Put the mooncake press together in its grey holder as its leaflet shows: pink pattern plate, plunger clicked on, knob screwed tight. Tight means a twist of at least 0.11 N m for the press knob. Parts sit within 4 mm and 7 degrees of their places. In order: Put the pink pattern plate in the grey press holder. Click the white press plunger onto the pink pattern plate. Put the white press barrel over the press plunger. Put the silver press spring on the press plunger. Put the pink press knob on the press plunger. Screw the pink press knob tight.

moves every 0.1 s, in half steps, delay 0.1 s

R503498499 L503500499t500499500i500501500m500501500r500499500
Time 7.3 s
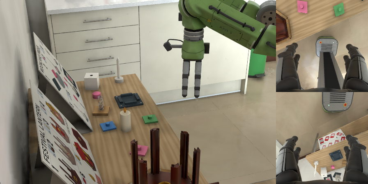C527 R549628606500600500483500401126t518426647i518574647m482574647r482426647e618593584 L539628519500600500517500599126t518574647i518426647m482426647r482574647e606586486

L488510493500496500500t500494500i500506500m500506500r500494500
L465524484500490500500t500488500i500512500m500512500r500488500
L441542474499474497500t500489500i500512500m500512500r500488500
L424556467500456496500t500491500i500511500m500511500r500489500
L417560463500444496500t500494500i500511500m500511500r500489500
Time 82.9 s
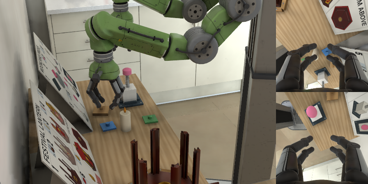C527 R480628609500600500401500515046t518469646i518531646m482531647r482468646e551594619 L470642516500600500403500524027t518521646i518478646m482479646r482521646e545598523

hold
hold
hold
hold
hold
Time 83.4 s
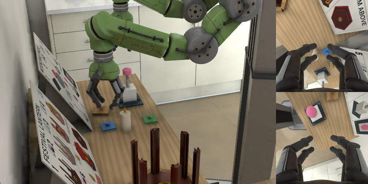C527 R480628609500600500401500515046t518469646i518531646m482531647r482468646e551594619 L470642516500600500403500524027t518521646i518478646m482479646r482521646e545598523

done
